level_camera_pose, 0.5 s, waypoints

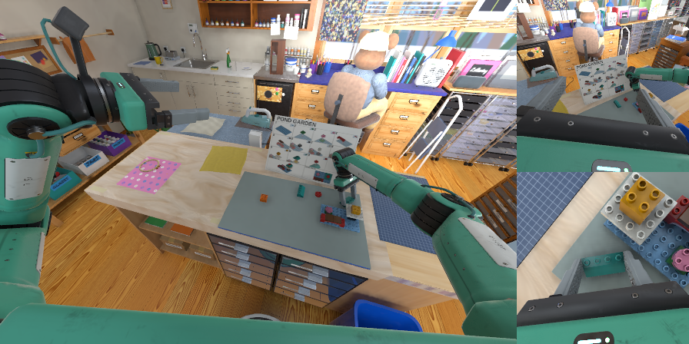R 419 661 489, 26 87 -42, -85 0 -53, 63. L -145 145 356, 69 26 68, 66 17 -73, 110. Base. Camera 696, 0 70 71, 100 0 0
R605665372526587458415500447063 L464536339569526568566517427110 B500500500

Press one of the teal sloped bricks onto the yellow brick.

R605661372526586457415500448053
